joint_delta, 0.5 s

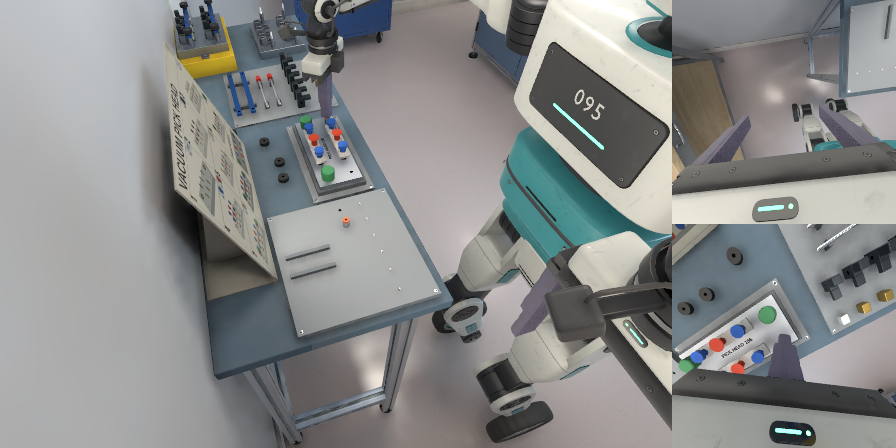R joints 82 91 -87 104 -91 86 -126, 362 -498 47, 1 0 -100, -64 -77 0, 0. L joints 143 62 -115 119 -58 99 -125, 338 277 249, 0 0 -100, 0 -100 0, 128. Torso joints 364. Base. Camera 568 323 653, -16 -60 -78, -95 30 -4

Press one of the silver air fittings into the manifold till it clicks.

R504498510501503519503523 L500498501498501501500500 B500500500
